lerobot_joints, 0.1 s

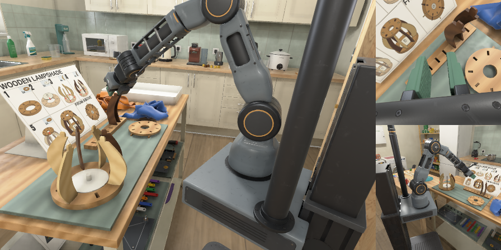R joints -14 20 108 102 -19 94, 618 74 224, 75 -15 -64, -19 -98 1, 26. Torso joints 542. Base. Camera -100 600 466, 51 -76 -41, -81 -58 6
{"j1.pos": -13.8, "j2.pos": 20.4, "j3.pos": 108.1, "j4.pos": 102.1, "j5.pos": -19.5, "j6.pos": 93.6, "grip.pos": 27, "t1.pos": 541.6, "forward.pos": 0.0, "left.pos": 0.0, "turn_left.pos": 0.0}

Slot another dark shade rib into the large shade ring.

{"j1.pos": -9.0, "j2.pos": 21.4, "j3.pos": 107.3, "j4.pos": 89.2, "j5.pos": -8.5, "j6.pos": 97.1, "grip.pos": 27, "t1.pos": 541.6, "forward.pos": 0.0, "left.pos": 0.0, "turn_left.pos": 0.0}
